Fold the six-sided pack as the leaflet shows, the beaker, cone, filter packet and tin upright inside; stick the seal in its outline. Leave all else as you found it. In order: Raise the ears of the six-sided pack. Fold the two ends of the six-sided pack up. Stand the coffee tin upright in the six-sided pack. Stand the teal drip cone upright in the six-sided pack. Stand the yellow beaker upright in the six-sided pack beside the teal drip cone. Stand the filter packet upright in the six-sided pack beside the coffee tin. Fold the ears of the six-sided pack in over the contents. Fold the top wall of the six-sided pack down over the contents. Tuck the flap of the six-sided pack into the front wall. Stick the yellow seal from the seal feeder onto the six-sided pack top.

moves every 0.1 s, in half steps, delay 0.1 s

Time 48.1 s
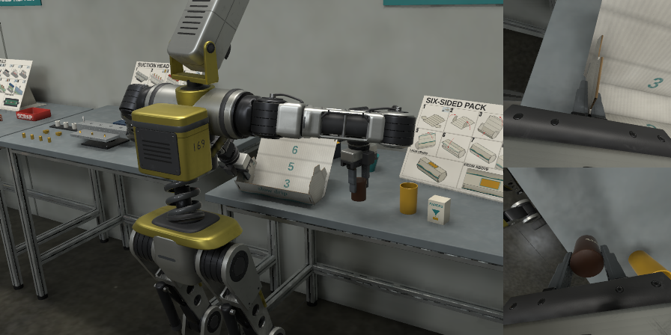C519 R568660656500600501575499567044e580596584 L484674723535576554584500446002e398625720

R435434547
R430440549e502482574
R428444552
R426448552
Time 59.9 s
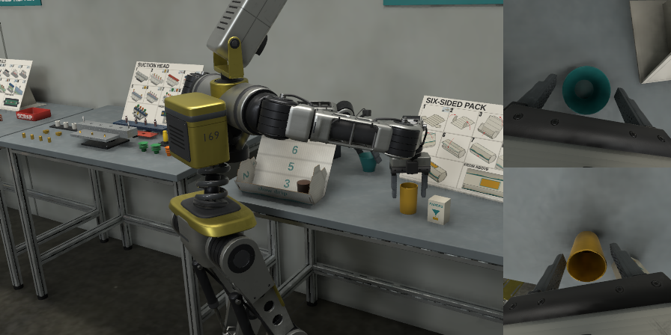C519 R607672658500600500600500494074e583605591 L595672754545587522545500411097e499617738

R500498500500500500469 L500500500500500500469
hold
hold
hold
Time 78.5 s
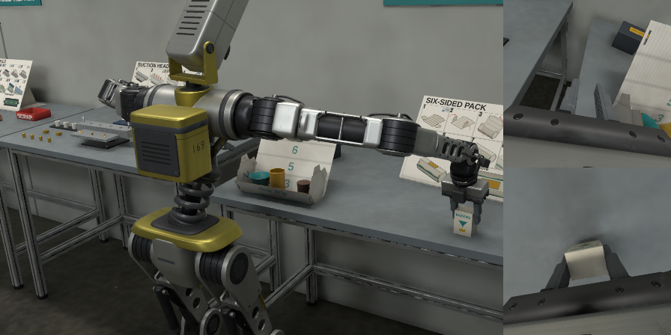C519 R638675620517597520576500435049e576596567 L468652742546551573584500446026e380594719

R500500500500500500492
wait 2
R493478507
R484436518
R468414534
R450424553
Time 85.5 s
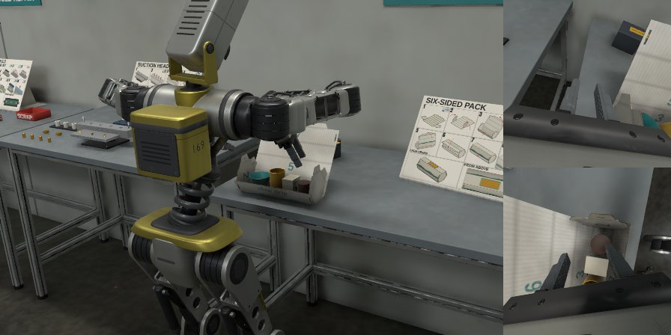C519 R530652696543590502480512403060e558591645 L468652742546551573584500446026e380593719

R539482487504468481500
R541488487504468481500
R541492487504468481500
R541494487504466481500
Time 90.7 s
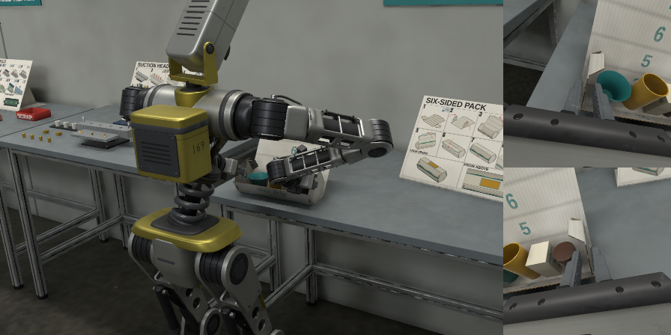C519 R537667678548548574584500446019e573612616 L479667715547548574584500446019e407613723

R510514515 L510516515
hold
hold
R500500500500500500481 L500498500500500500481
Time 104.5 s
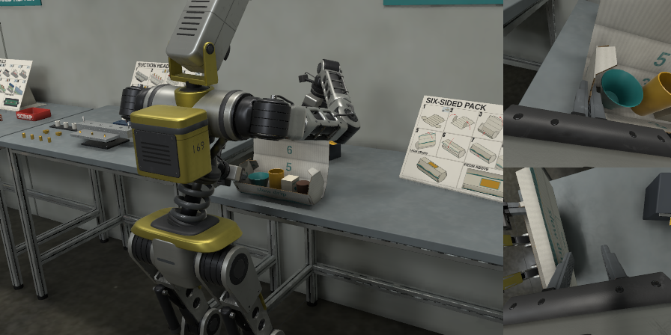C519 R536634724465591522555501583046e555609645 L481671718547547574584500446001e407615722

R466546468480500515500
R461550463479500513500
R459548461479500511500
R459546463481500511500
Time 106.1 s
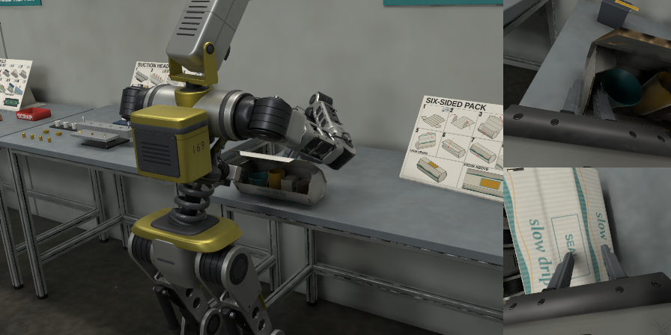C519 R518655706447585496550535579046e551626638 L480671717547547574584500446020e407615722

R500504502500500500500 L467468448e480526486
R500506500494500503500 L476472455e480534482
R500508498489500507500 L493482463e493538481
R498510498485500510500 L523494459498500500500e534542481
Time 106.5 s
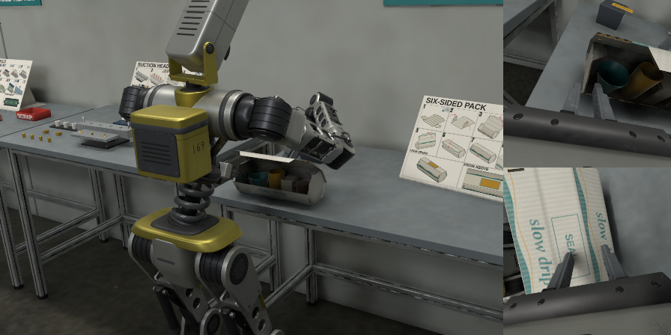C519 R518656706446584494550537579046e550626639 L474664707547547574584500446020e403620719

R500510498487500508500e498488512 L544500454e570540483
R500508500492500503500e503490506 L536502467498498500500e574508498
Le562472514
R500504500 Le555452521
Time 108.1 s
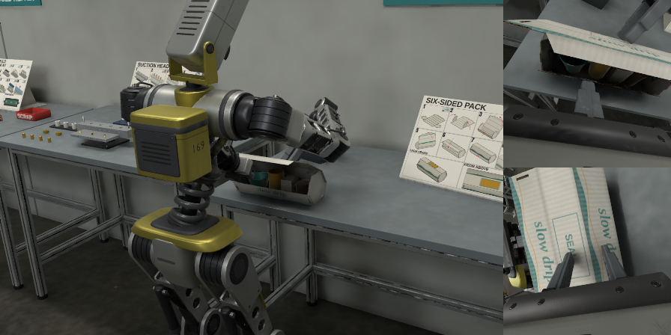C519 R518657705438576482545554571046e548622644 L491659685541563565585500447000e452599715

Re500504498 L545432460468502520500e517408492
L541438489470500520500e490410503
L534456514476500515500e472444514
L530480530483500508500
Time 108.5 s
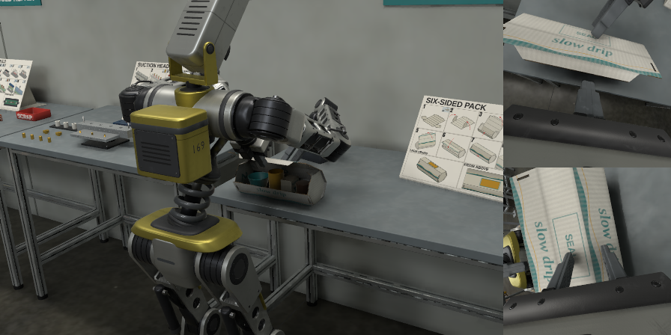C519 R518657705438576482545554571046e548622644 L501645676531582549584500446000e455582713

L520496532
L509500519498500502500
L503500506
L500500502500500500500
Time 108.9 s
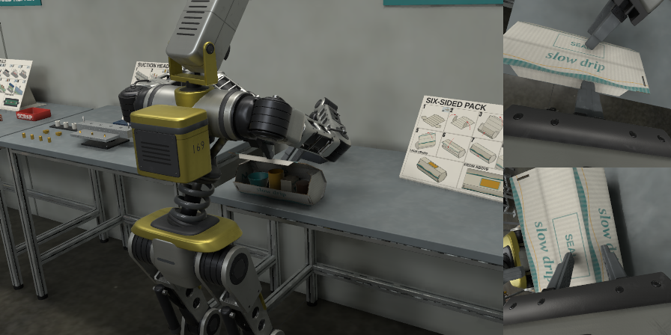C519 R518657705438576482545554571046e548622644 L505642681527587542584500446000e450580716

L500500500
L502504504
R500504498 L508508513
L508518513506500497500
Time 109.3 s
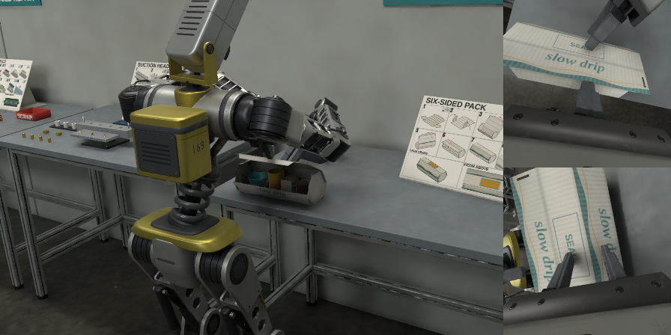C519 R518657705438576482545554571046e548622644 L506643682527587542584500446000e450580716

R500504498500500500500 L500532500515500492500
R500504500498500500500 L497542492523500487500
R500500500498500500500 L497548494524500483500
R500498500498500500500 L500548502524500483500e539526473
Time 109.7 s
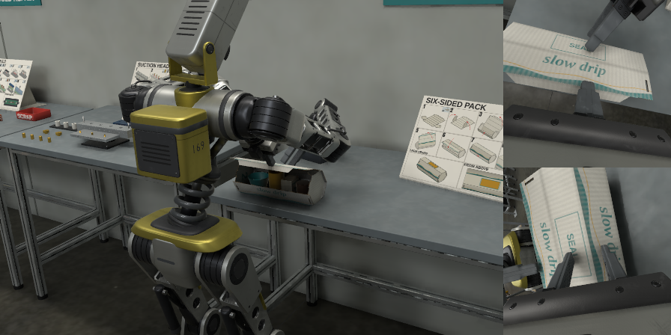C519 R517658705438576481545555571046e548622643 L506649682533579552584500446000e454583714

R500498500498500502500 L503548506526500484500
Re504492503 L510544515526498484500
R498500498496500502500 L513540523528498482500
R497500494494498503500 L516532528528500482500
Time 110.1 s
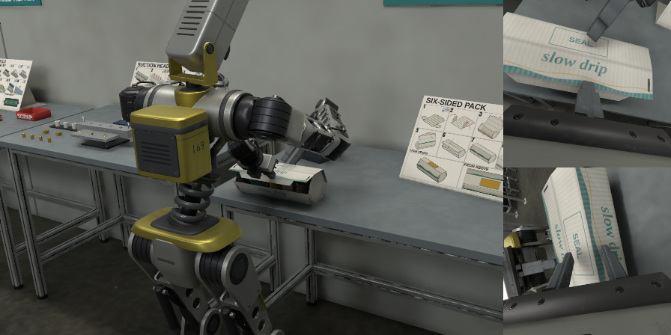C519 R518657705437575481545555570047e549621644 L506660683541564565584500446000e462590708

R495502491492498503500 L518524528524500485500
Re502498500 L516518526519498488500e505532489
R493506493500500500500 L508512517513498492500e496534499
R495506495506500497500 L503510510
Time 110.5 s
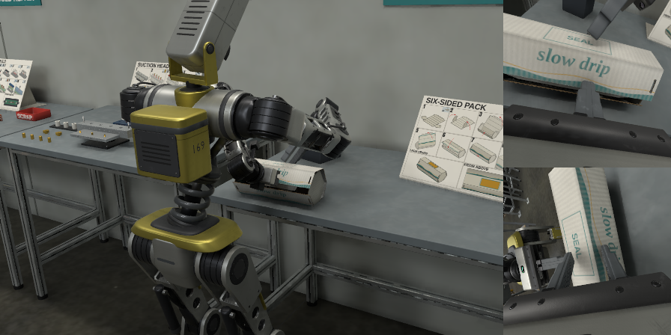C519 R518657705437574479544557569046e549620645 L509665686547549573584500446000e466597704

R495508495511500493500 L501510504
R495510495515500490500 L501514504
R495514493521500487500 L498514502500500500500
R495514493522500485500 L498516502
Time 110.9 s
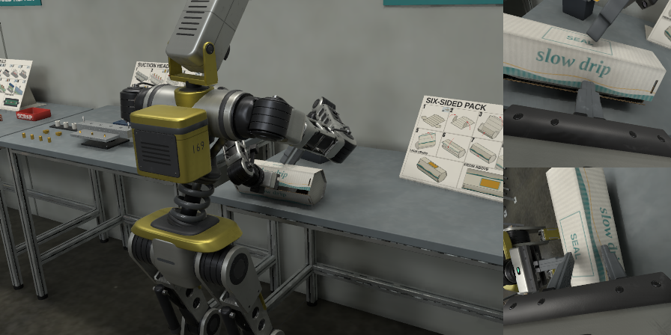C519 R517658704442580487548547575046e552622640 L508667686548547574584500446000e466601703

R495514491519500488500 L501516504e494518501
R495512493513498492500 L503514508e489520506
R495508493 L503512508e487518508
L506512511e489512507
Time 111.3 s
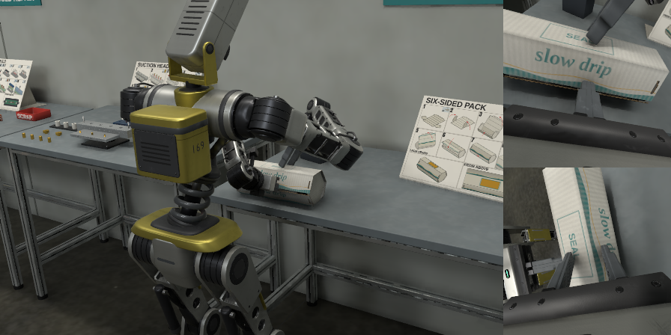C519 R516659703448586498550532580046e555625634 L508669686548546574584500446000e465604703

Le493506505
R500510500 L501506508
R500508502 L496500499
R500506502496500501500 L488492487496498502500
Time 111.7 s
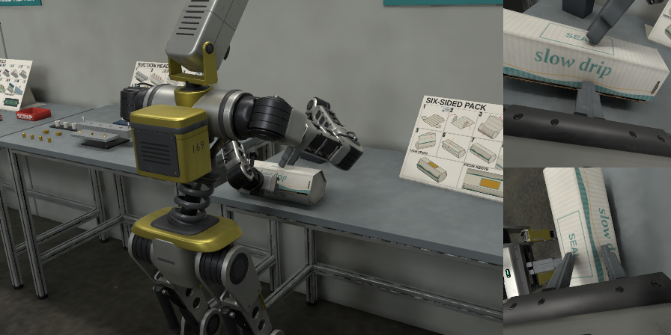C519 R516659703448585498550533580046e556625634 L508669686548546575584500446000e464606704

R500506500 L484480474495500505500
L485480476495500505500
L493490489
hold
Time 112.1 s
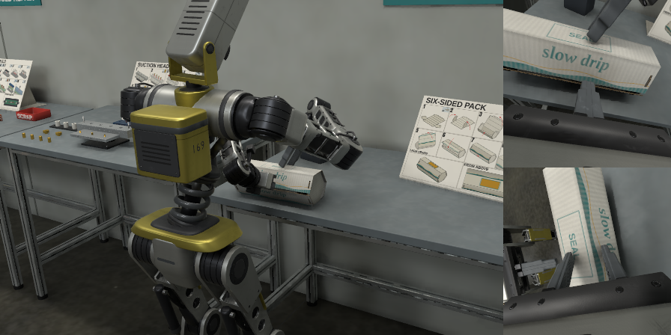C519 R516659703448585497550534580046e555625635 L505666681546550573584500446000e464606704

L500500500
hold
R514490498502500498500 L493496505493500505500
R538464495504500498500 L476490515481500512500e468472536
R546454498511496493500 L465484525474500517500e448460553
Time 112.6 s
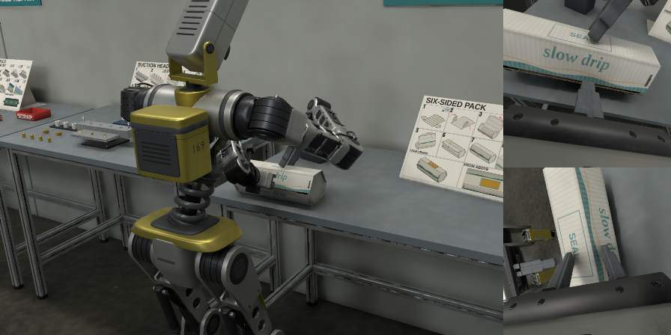C519 R517658703448585497550534580046e556625634 L505665682546552572584500446000e463606705

R534470500519492488500 L463484525470500518500e437456557
R520488501526490483500 L463484525470500518500
R518494500528488480500 L461482523470500518500
R518496500528488480500 L460482521470500520500
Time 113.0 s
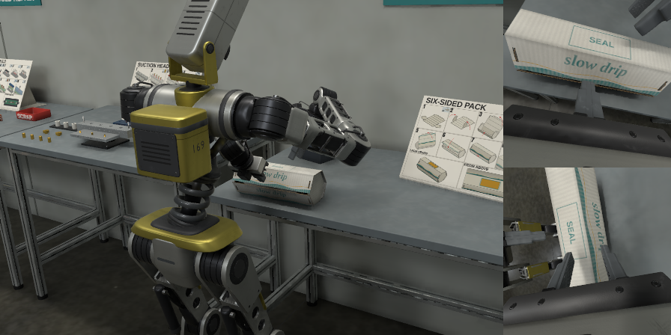C519 R525651703456589506549519585046e561621631 L497662687537571559584500446000e450597716

R518496502528488480500 L463480523470500520500
R518496502528488480500 L463480523472500518500
R518494502528488480500 L460480521472500518500
R516494500530488482500 L460482521470500520500e425468514
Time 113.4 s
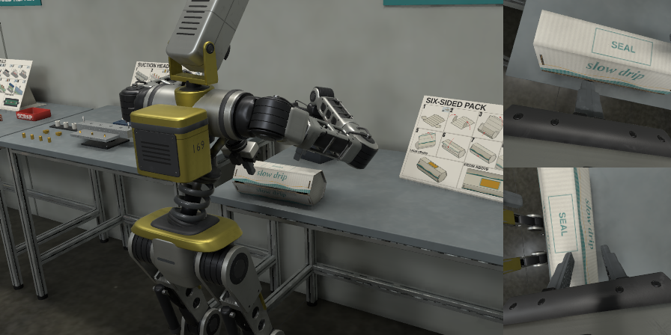C519 R529650703468592521541493591046e564622625 L488658692526587542584500446000e433589724

R518494500530488482500 L460480521470500520500e427468510
R518494500528488480500 L460478521470500518500e426476506
R518494500528488480500 L460478521470500518500e436482500
R518496502528488482500 L461478523470500520500
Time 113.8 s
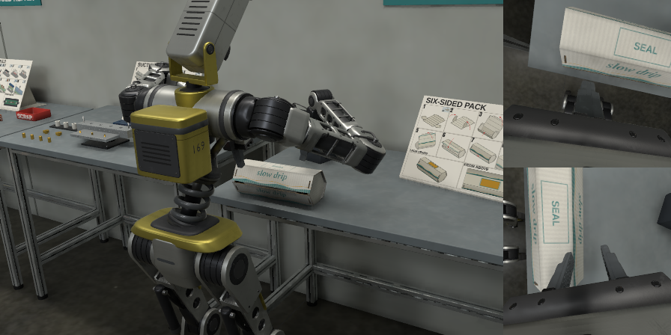C519 R533649703479590539530468590046e568623617 L480653696513597521584500446000e416583727

R518496500528490482500 L460478521470500520500
R518494500528490480500 L470482516478500515500
R516494500528488480500 L485490508
R516494500528488480500 L496498501498500502500
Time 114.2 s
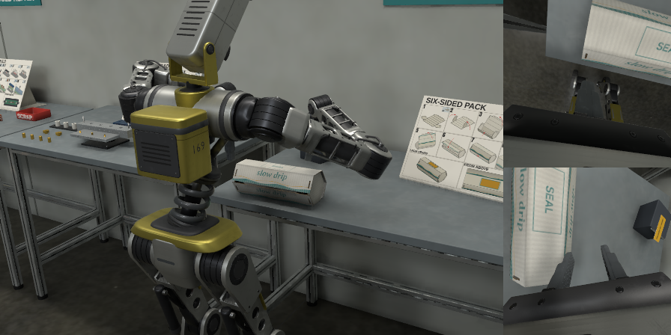C519 R537648703487582556517447583046e570624608 L472648700501600501584500446000e406581726

R516496498528488482500
R516494498530488482500
R516494498530488480500
R516494498528488480500
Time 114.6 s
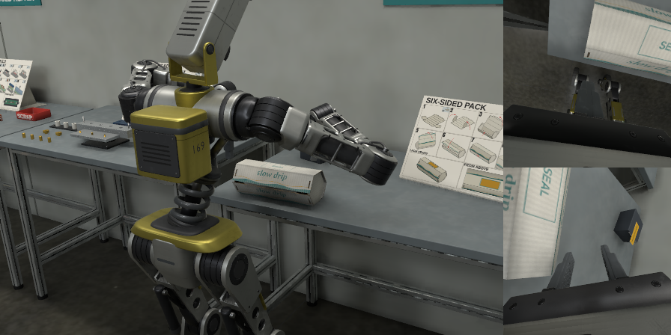C519 R540647702492570571501429570046e571624599 L472648701500600500584500446000e405581726

R516494498528488480500
R516492498528490482488
R516492496528490482500
R512494496522490485500
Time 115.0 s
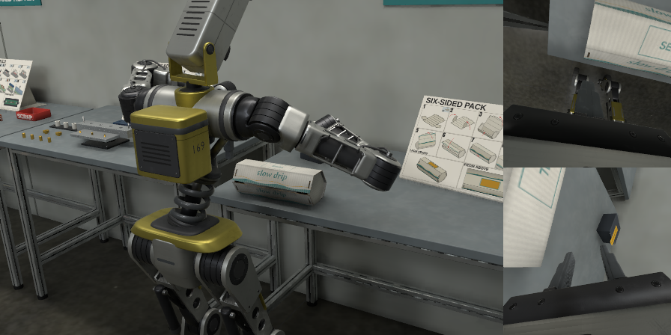C519 R544645702495555584484417553034e572624589 L472648701500600500584500446000e405581726

hold
hold
hold
hold
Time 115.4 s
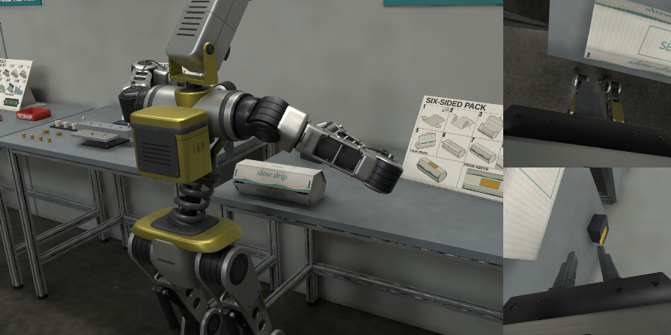C519 R545644701494547588476414544034e571624585 L472648701500600500584500446000e405581726

hold
B505500505
B516500519
R501502504500500500500 B531501536
L501502506 B543502550
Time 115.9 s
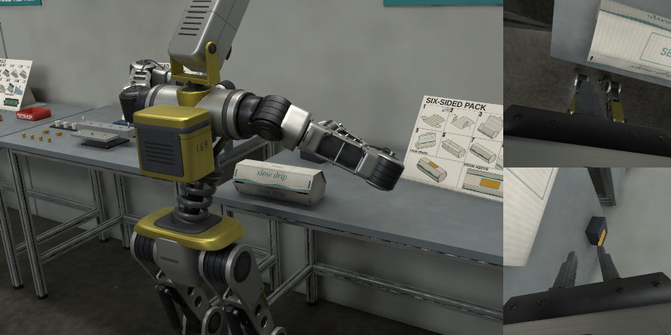C519 R544644708491546588474413543034e573624590 L470648704500600500586500449000e404581727

B547502555
R498500502 B542502551
B531501538
R499498496 B515501519
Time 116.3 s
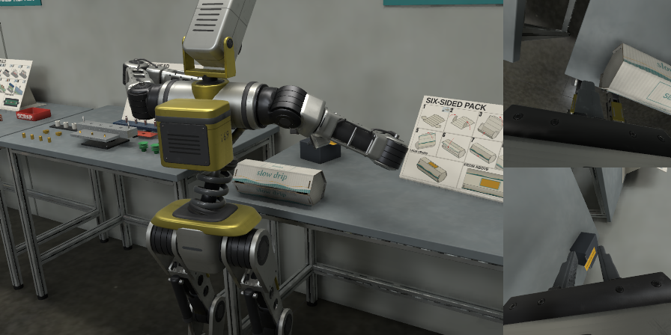C519 R537644738478547586468414539034e584624625 L465648723500600500593500463000e396581735

hold
R501498494
hold
hold
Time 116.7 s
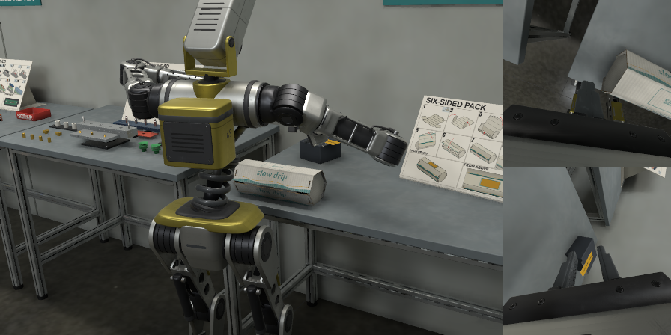C519 R536644741476546585467413538034e586624633 L464648725500600500593500464000e394581736

hold
hold
R532514530
R564528560
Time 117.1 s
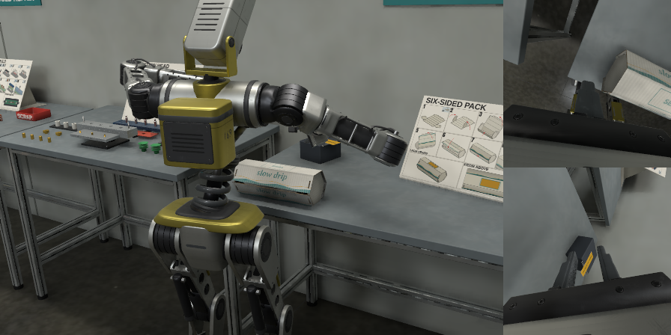C519 R536645741476546585467413538034e586624632 L464648725500600500593500464000e394581736

R576534575
R576532573
R576532573
R578532573
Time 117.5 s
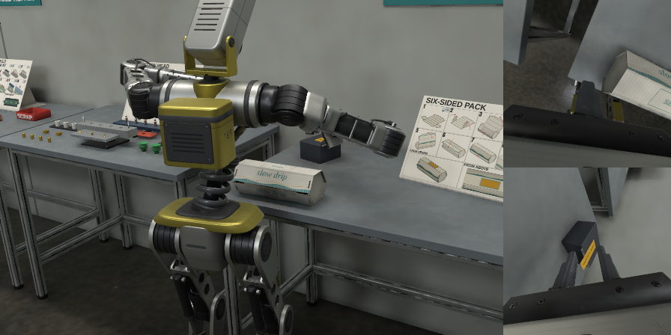C519 R552652757476547585468414538034e586621640 L464648725500600500593500464000e394581736

R578532575e484490561
R574528569
R544518543
R516506514
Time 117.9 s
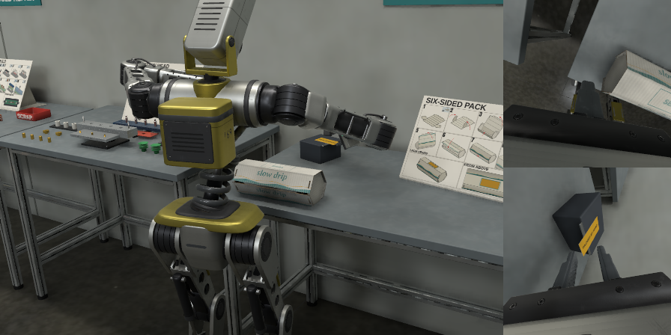C519 R568658771476547585468413538034e583619652 L464648725500600500593500464000e394581736

R502500502
hold
R499504506
R493516527
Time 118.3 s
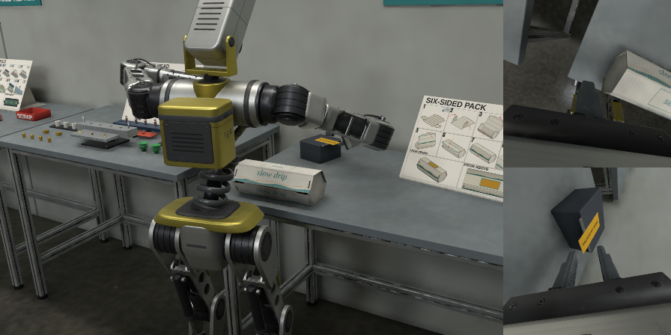C519 R569659772476547585467414538034e582620654 L464648725500600500593500464000e394581736

R488528550502500500500
R486528548
R490520532
R496508515
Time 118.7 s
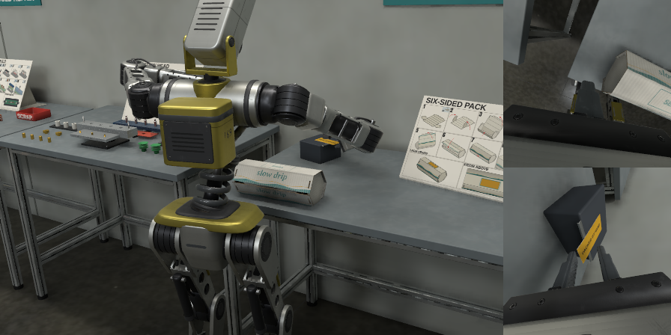C519 R566663781476546586467413538034e575624662 L464648725500600500593500464000e394581736

hold
R502500502
hold
R500500500
